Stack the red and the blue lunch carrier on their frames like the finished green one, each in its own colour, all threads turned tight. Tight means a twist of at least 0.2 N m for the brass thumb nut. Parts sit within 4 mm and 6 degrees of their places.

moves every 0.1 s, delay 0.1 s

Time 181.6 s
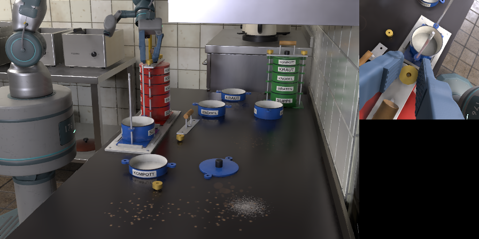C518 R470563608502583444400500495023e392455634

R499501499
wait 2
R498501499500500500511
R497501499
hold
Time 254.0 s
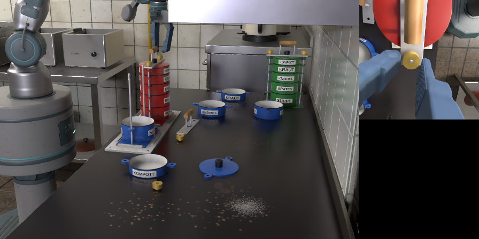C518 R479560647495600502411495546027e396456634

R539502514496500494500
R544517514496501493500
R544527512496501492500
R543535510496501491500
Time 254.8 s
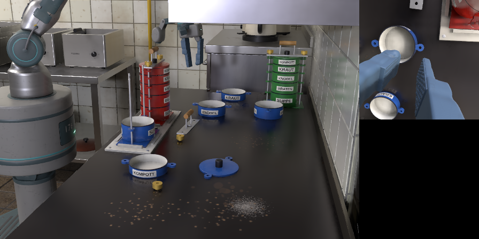C518 R513578655513598489413517546027e420469643

R541538503497500492500
R543536500497499493500
R544534498497499493500
R547531495498499494500
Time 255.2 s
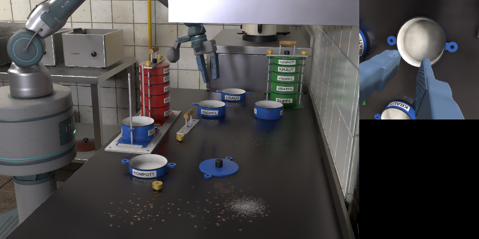C518 R530594656522596485415527545027e434482647

R548528493498499495500
R550524491498499495500
R551520490499499495500
R549513489500498496500
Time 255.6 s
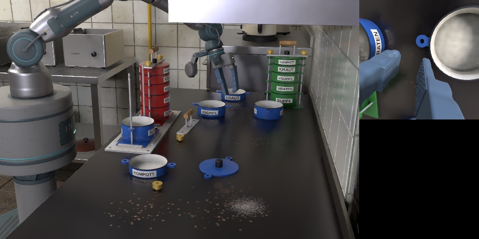C518 R551605653528594482416533543027e447499648

R545505489
R537499490
R528496491501499498500
R518495493
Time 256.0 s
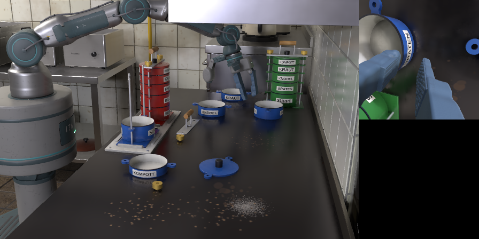C518 R568608649530594483416535542027e457519646

R511495495
R505497498
hold
hold
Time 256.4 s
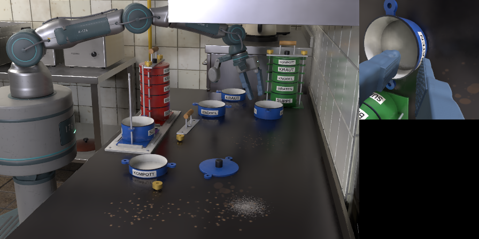C518 R573607648531594483416535542027e460528645

hold
hold
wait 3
R498504499
R497510499
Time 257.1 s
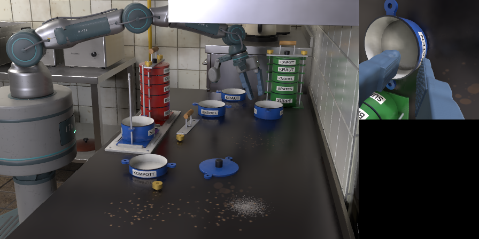C518 R573607648531593483416536542027e460527645

R497515499
R498514499
R500513499
R501511498
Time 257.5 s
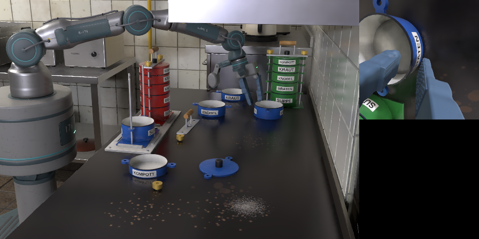C518 R572613648531594483416535541027e460529645

R502509497
R502508497
R502506498
R501505498
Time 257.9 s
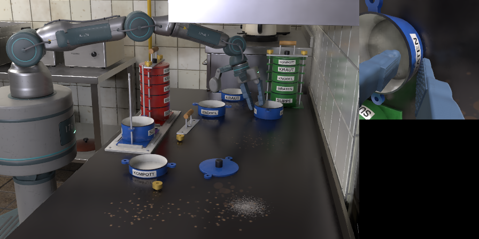C518 R574618647531594483416535542027e461535644

hold
hold
hold
R498498500500500500473
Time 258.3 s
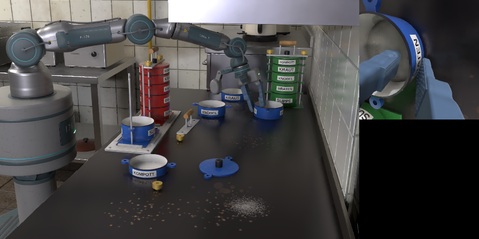C518 R574619647531593483416535542027e462537644

hold
hold
hold
hold
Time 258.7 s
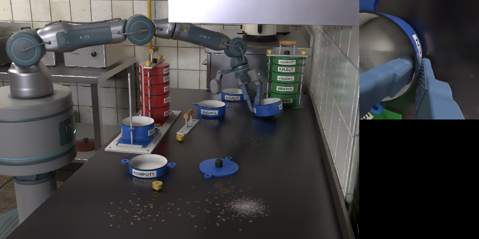C518 R574619647531594483416535541003e462538644

hold
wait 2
R498489499
R497481499
R493478500
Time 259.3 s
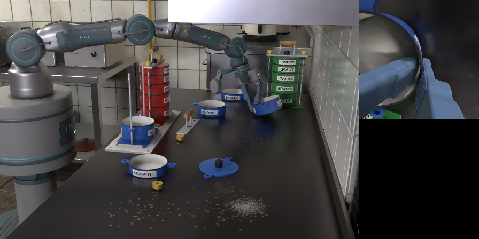C518 R574619647531594483416535542003e462537644

R487481501499500498500
R478483503498501498500
R470483505497502498500
R462482505497503499500
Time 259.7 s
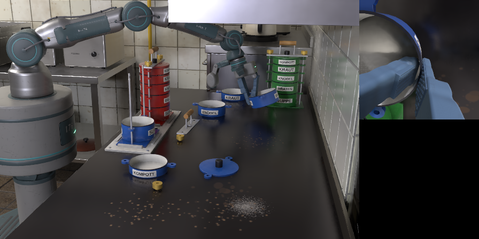C518 R570611648533593482417537541003e458523645

R456480505497503500500
R451475504498504501500
R449472502498504502500
R449469501498504502500
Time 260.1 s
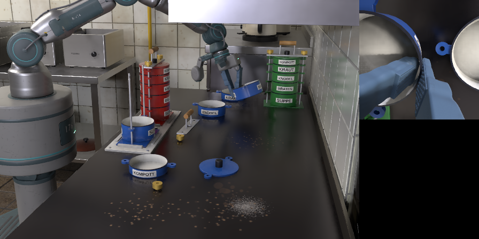C518 R553604650533592477419540543003e448501648

R450467499498504503500
R452465496499504505500
R455463492500504506500
R458463485501504506500
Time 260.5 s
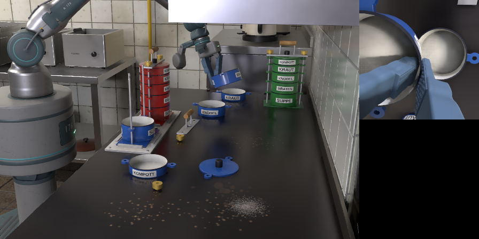C518 R533591651529592474420538547003e434483648

R459464478502503506500
R461468470503501506500
R464471464503500506500
R466475459503499505500
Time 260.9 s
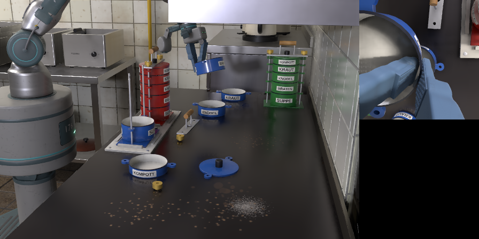C518 R516578643521595476419530551003e421470642

R467478456503499505500
R467480455504498504500
R468481455504498504500
R468482455504498504500
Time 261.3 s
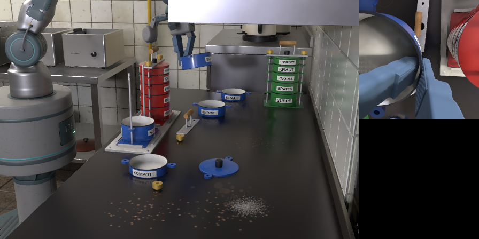C518 R502569626515597482416522550003e408461633

R468484455503498504500
R467485455503498504500
R467485455503498504500
R466486455504498504500
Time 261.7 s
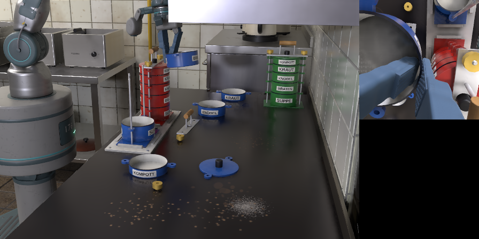C518 R488563608510599488414514549003e397457625

R465487455504497504500
R465487456503497504500
R466488457503498504500
R468489461502498503500
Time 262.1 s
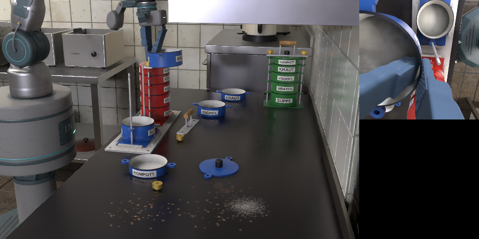C518 R474558590505600495411507546003e389454620

R471491465502498503500
R478493474501499503500
R486495482501499502500
R493497491
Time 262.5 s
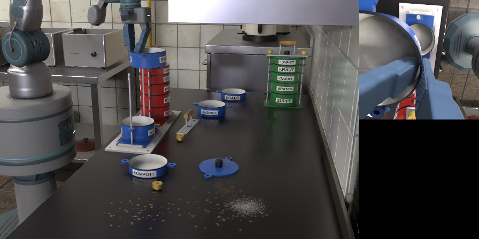C518 R462555576501600500410501544003e385453617

hold
hold
hold
hold
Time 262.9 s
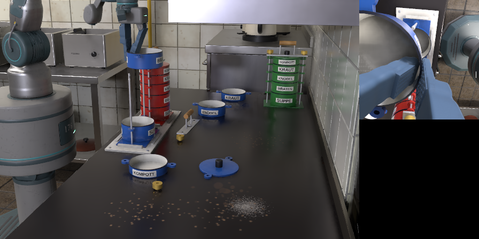C518 R461555573500600500410500543003e384454617

hold
R500498502
hold
R500498502
hold
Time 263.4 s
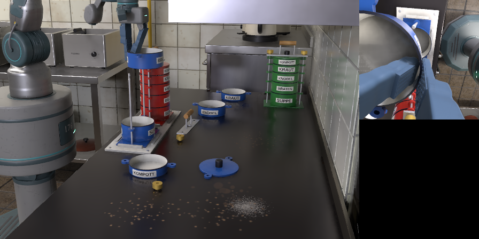C518 R461555574500600500410500543003e385454617

hold
R494498506
R488499513
R482500520
R480504522500501500500
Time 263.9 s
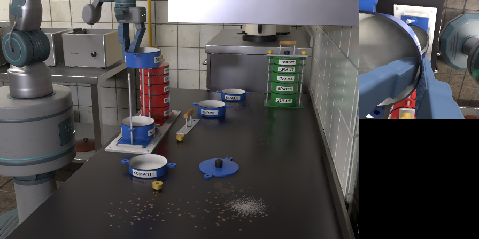C518 R458555577500600500410500543003e382453618

R484513517
R491522510
R496525504
R498521502
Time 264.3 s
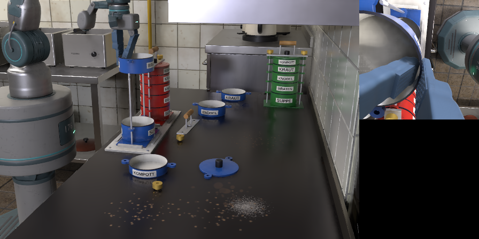C518 R453562583499600500410500544003e378452621

R498514501
R499509500
R499507500
R499507500
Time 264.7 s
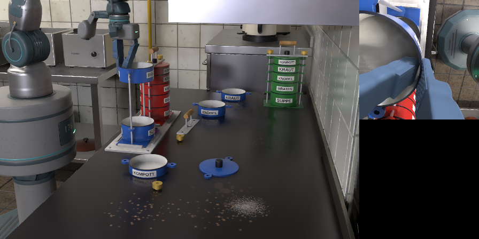C518 R453568583500600500410500544003e381452620

R499504501
hold
hold
hold
R500511500
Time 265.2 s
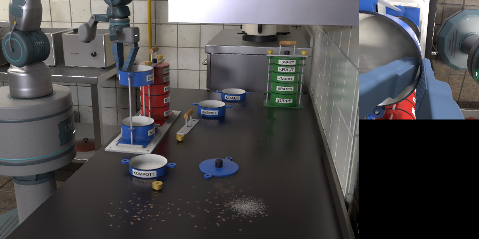C518 R453570583499600500410500544003e382453619

R500525500
R499540500
R499546501
R499547501
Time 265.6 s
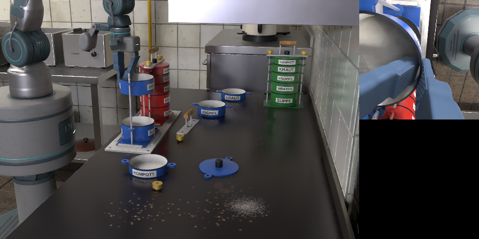C518 R453579583499600500410499544003e388454616

R499542501
R498532501
R499523501
R499514501
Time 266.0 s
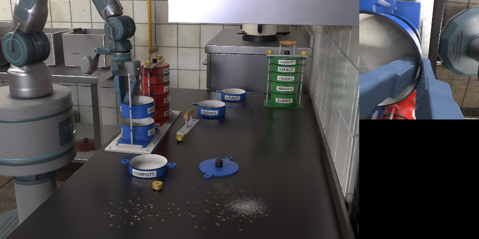C518 R453596583499600500410499544003e399459610

R499508501
R499503500
hold
hold
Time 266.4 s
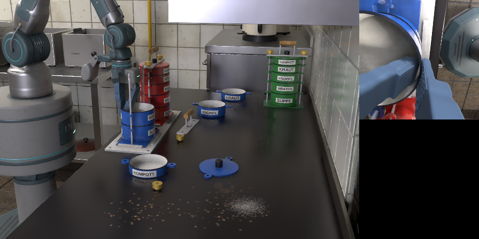C518 R453602583500600500410500544003e403461609

R500498501
hold
hold
hold
R499499500500500500512
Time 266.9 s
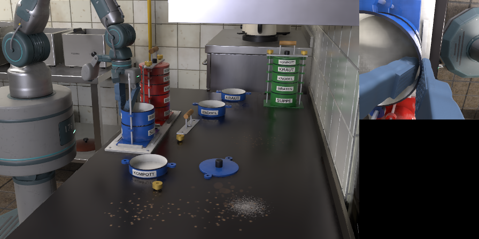C518 R453602584500600500410500544003e403461609

hold
hold
hold
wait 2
R497492502
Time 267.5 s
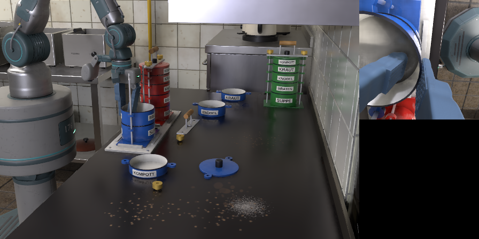C518 R453602583499600500410499544018e403461609

R496484502500500500509
R497474502
R501468501500499500500
R511467499500494500500
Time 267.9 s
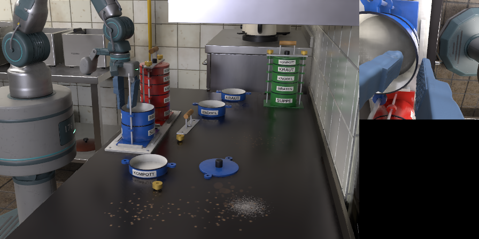C518 R452597584499600500410499544024e398459611

R523472498500487500500
R537480497499480501500
R548487499499474501500
R553494503499471501500
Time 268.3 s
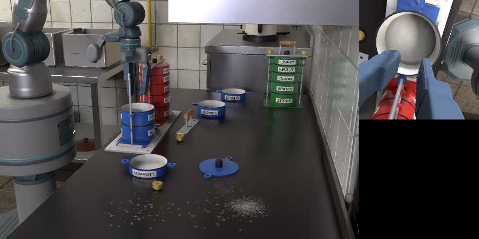C518 R463585583499600499403499524027e397458613

R553499509499470500500
R551505515499470499500
R550510519499470498500
R546519522500470497500
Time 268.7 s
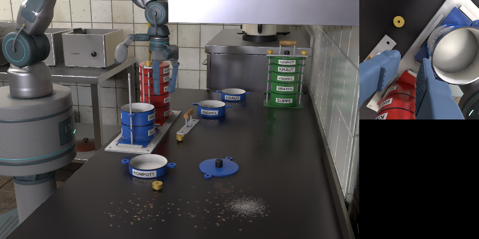C518 R485586586498600498402498481027e411464612

R542525525501471496500
R536526531501475496500
R532522537501479497500
R526517544501483498500
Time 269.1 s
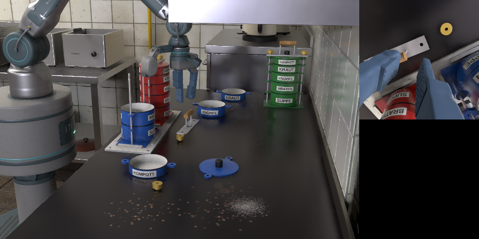C518 R502596597502600499416501445027e425473614

R522513549500486498500
R519509551499489499500
R519507552499491499500
R519505551500492500500
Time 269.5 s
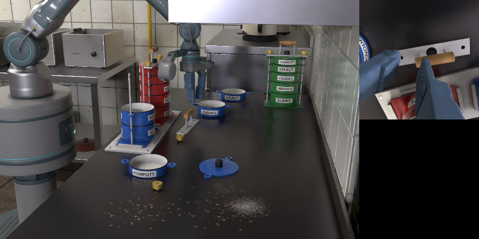C518 R512601616503600498429501430027e433479622

R518504548501492501500
R517503540501494503500
R514505530501497503500
R508509517
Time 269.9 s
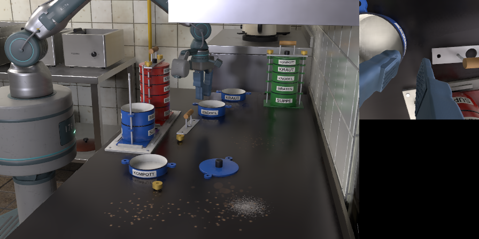C518 R520603635500600499436499423027e439485632

R502512506
R499508500
R499503499
hold
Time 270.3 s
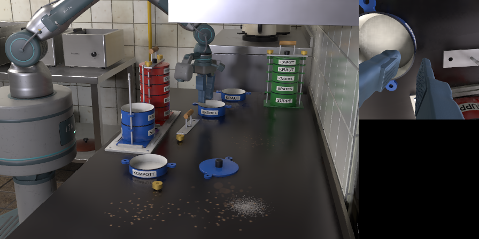C518 R521607637499600499436499423027e443490634

hold
hold
R499498499
R499498498
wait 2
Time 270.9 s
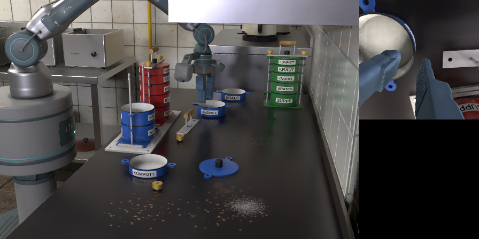C518 R521607637499600499436499423027e442490634

hold
R499505500
R499512500
R499517500
R499516500
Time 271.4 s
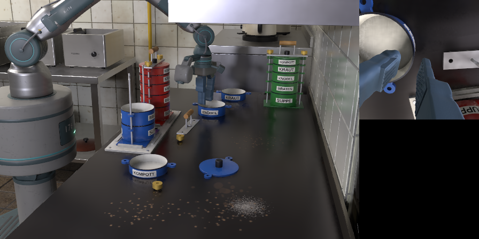C518 R521610637499600499436499423027e443491634

R499515500
R499513500
R501511502
R502510503
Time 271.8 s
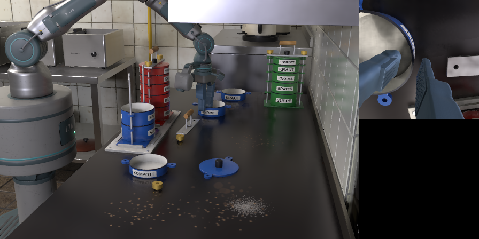C518 R521616637499600499436499423027e446494634

R503508504
R502506503
hold
hold
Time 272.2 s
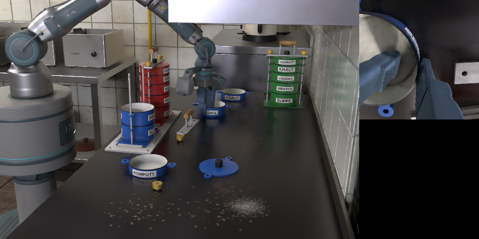C518 R523620639499600499436499423027e448497635

R499498499500500500473
hold
hold
hold
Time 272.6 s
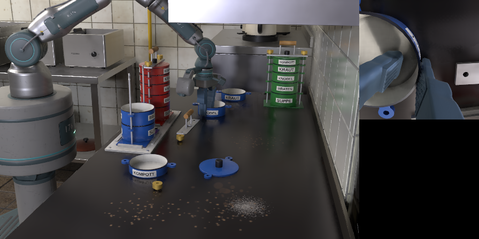C518 R523621639499600499436499423024e448498635

hold
hold
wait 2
R499490500
R499481498500500499500
